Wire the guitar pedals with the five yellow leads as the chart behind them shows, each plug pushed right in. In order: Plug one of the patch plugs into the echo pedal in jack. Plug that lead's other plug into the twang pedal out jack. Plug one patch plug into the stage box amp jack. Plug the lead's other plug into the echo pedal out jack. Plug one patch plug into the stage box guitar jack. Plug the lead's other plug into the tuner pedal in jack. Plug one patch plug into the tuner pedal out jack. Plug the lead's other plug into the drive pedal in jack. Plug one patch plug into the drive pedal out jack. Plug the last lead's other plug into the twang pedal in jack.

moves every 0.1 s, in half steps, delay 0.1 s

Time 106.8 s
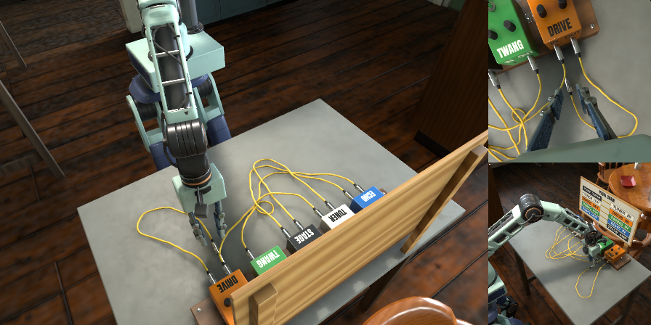C548 R480671347508598484411500454034e455550427

hold
hold
hold
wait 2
R492500519500500500493
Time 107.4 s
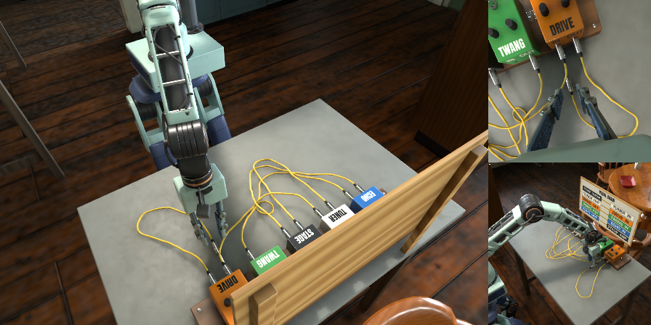C548 R480671347508599485411500454034e455551426

R483506536
R483518532
R489534517
R497546508500500500500
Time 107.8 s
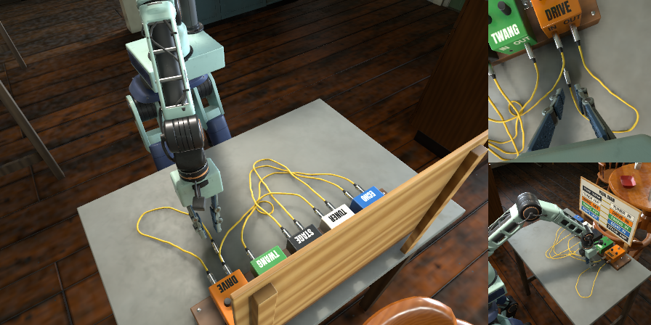C548 R477674353508598484411500454027e454548428

R500542502
R507530489
R512516477
R513506471
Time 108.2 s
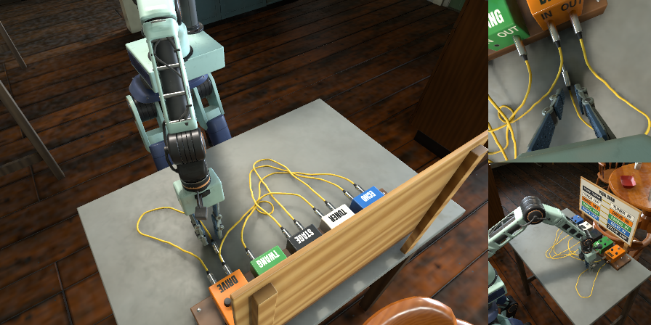C548 R478682352508598484411500454027e455552425

R512502473
R509500483
hold
hold
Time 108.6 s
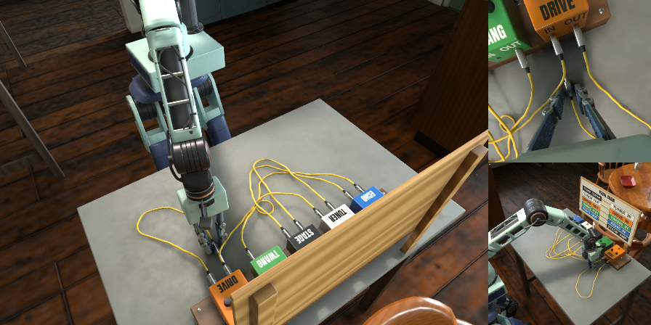C548 R480682347508599485411500454027e456557423

R500500498500500500473
hold
R500500500
hold
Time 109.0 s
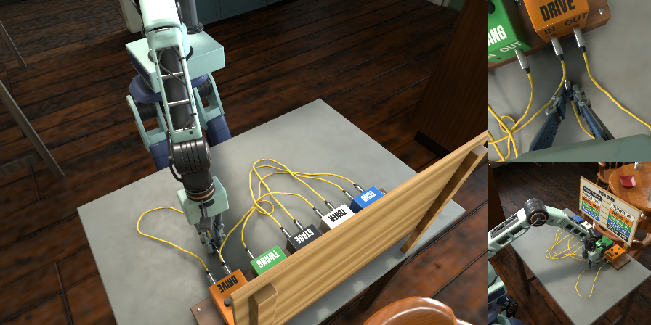C548 R480682347508599485411500454013e456557422

hold
hold
hold
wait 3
R493498515
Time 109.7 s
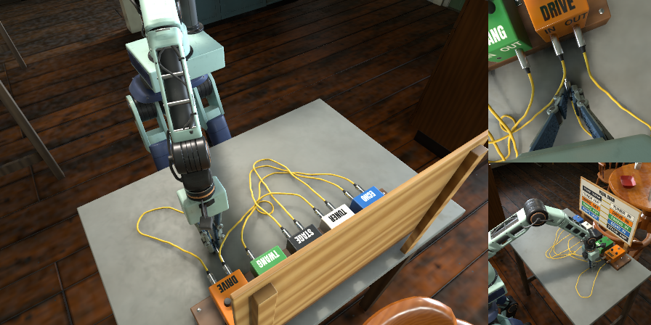C548 R480682347508599485411500454012e457557423

R485494529
R481486536
R485474531
R494450521
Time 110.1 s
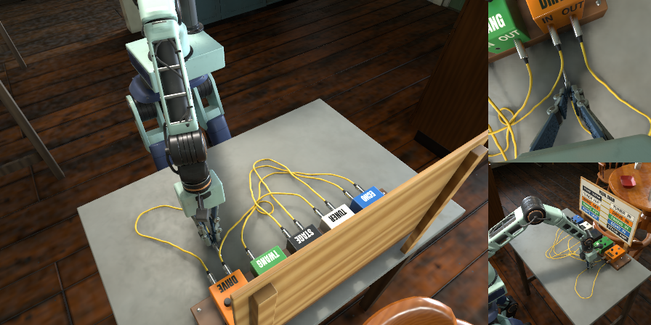C548 R477680353508598484411500454012e454550426

R509430511500498500500
R547444512500494500500
R582474519502490502500
R594504516502490502500
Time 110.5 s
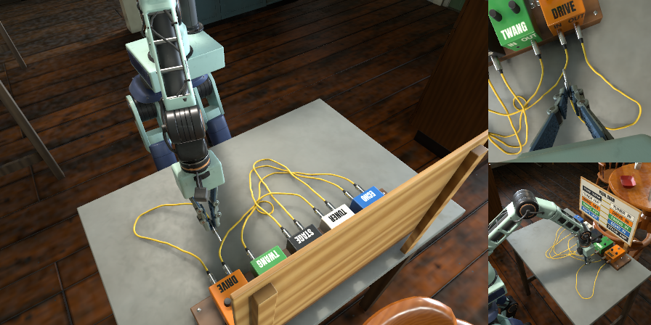C548 R480669356509598484412500452012e455544431

R587520510500490500500
R564526502
R544522496
R524512496
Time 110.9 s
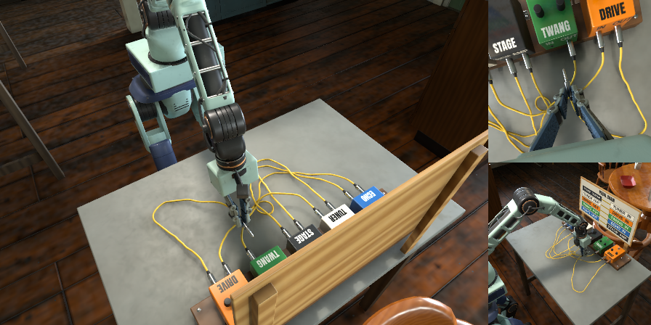C548 R498672358509599485415499447012e465548431

hold
hold
hold
hold
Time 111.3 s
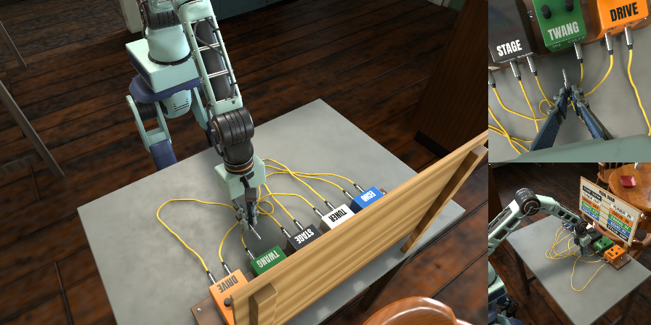C548 R501673358509598485415500447012e466550431

hold
hold
R509500483
R517502466
R519502466
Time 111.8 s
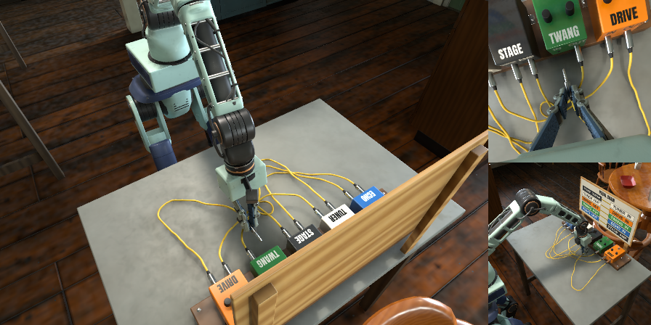C548 R503673356509598485415500447012e467551430

R518502472
R516500475
R514500475
R514500475
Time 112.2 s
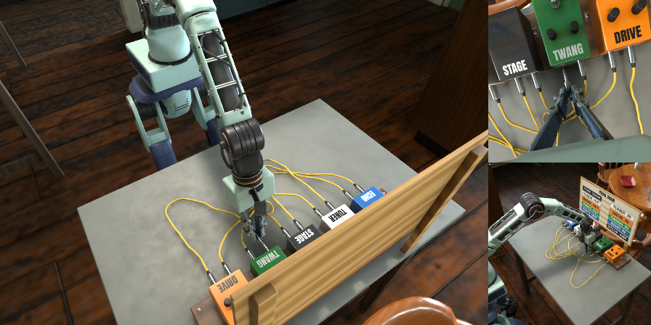C548 R506674349509599486415500447012e469557427

R516500475
R516500473
R517500468
R523498462
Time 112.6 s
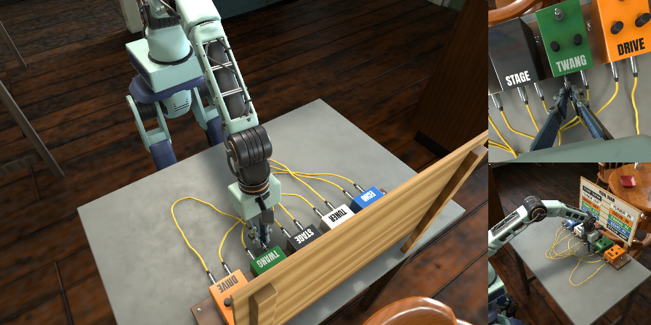C548 R509674345509599487416500446012e471562424

R523500462
R519498466
hold
R505496490494500497500
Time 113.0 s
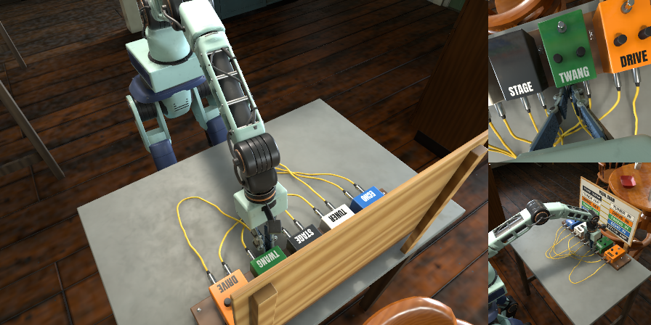C548 R512674341508599488416500446012e472568422

R502496496
R500496498
R498496500
hold
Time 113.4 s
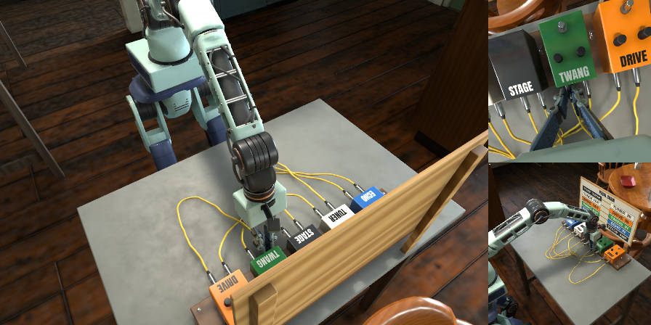C548 R512674341509599486416500446012e472567422

hold
R498496500498500498514
hold
R498498500500500500500
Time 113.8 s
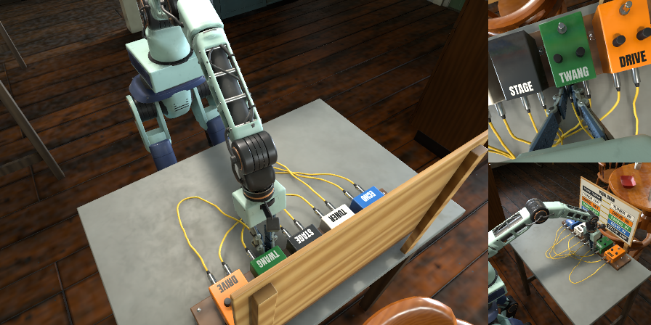C548 R511673341510598485416500446024e471565423

R502502500
R502498502
R498482504
R497460506
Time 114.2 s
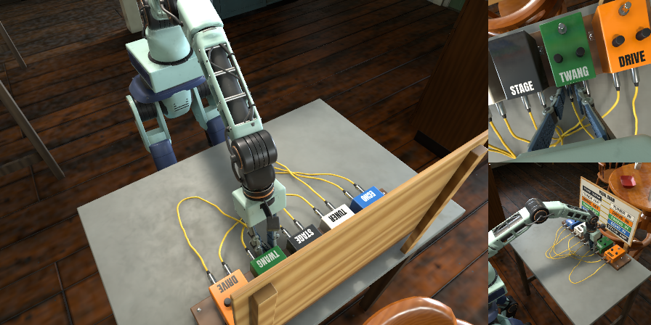C548 R511673342509599485416500446026e471566423

R489438515
R481424530500500500540
R470420549500500500540
R461420564500500500540
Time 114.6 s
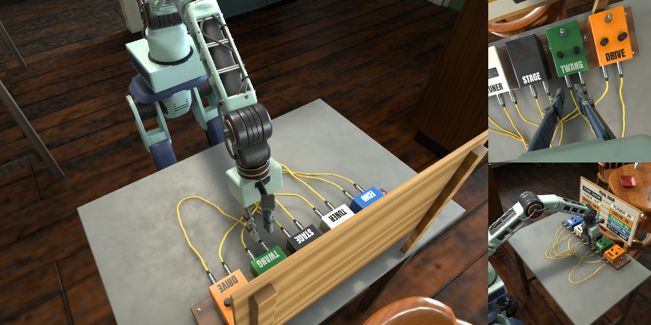C548 R507657348510598485416500446034e467550431

R456428572502500500536
R456436572
R463452557502500502500
R475468538
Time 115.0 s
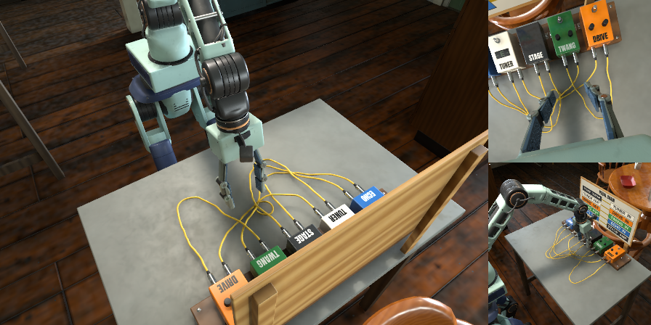C548 R498643362510598484416500446070e460534444

R488486519
hold
hold
hold
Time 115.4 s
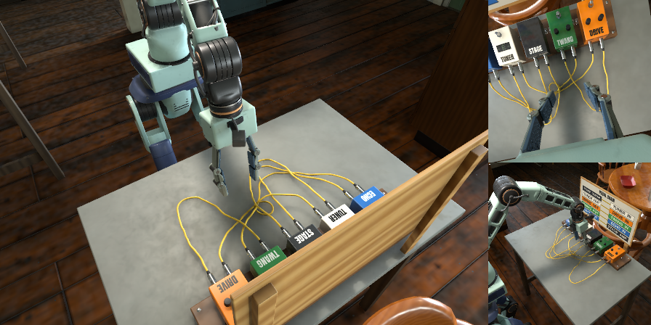C548 R497641365509598485416500446070e459532446

hold
hold
hold
hold
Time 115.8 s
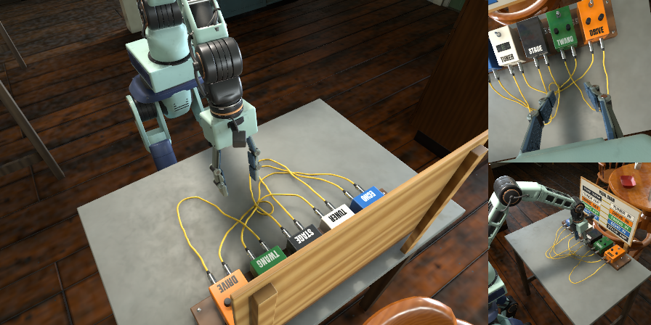C548 R497641365509598485416500446070e459532446

hold
hold
hold
hold
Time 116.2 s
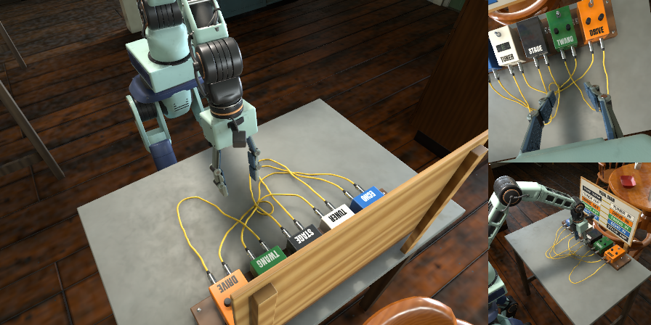C548 R497641365509598485416500446070e459532446

done
